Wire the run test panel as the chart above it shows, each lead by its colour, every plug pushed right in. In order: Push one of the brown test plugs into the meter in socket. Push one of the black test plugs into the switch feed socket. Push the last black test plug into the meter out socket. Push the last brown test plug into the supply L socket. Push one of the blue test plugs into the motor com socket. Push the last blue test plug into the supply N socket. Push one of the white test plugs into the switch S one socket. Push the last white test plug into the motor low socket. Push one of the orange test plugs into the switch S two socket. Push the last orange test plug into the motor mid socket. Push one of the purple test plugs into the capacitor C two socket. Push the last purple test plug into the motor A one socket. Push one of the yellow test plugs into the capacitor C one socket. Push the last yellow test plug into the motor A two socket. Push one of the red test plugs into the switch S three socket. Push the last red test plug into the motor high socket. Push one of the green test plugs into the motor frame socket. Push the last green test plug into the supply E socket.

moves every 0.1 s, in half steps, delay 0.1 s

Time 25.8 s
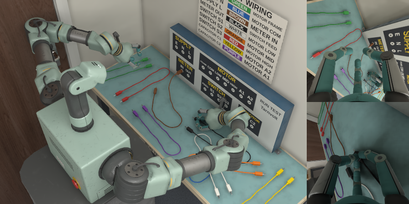C548 R542844533442564551548577457002t500496642i511503644m488503644e555779441 L473799586547577544556436552029t500523647i520489647m480488646e377746571

R493442499513530510500
R488440503519548515500
R481448505526562518500t500517488
R477452510529570518500i465486469 L498496496
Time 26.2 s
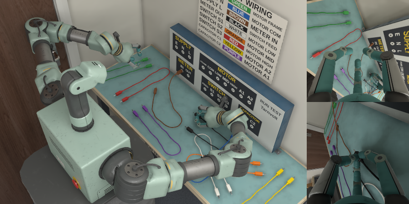C548 R541836535451556567534583455002t500496642i511503644m488504644e561777430 L473799586547577544556436552029t500523647i520489647m480488646e377746571

R476460514529568515500
R476464517526564513500
R475468519523562510500e505450527
R475472521521562506500e497452546
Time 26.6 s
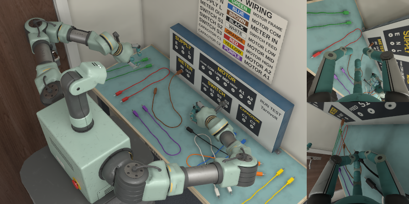C548 R538830538475542587512591459002t500496642i511504644m488504644e563773425 L473799585547577544556436552029t500523647i520489647m480488646e376746571

R477478523513566503500m535486470e486476560
R479484524507572501500e474502571
R479488527501576498500
R478492531493580499500
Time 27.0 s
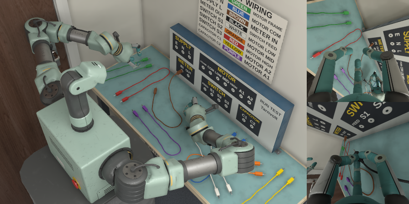C548 R535827543508536593495593464002t500496642i511504644m488504644e560770435 L473799586547577544556436552029t500523647i520489647m480488646e376746571

R479494537487580500500t500516489i464486468
R481498544481580505500
R486500547478578508500
R496504550476576514500
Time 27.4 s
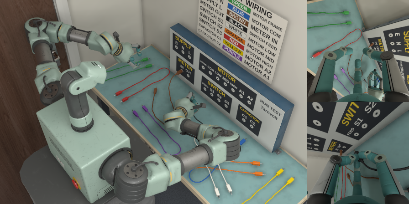C548 R533827549544544578478590462002t500496642i511504644m488504644e550777452 L473799586547577544556436552029t500523647i520489647m480488646e377746571

R507508552476572517500t500515490i464486467m536487469
R523510551482558516500
R536508549489542511500
R532506533494524508500
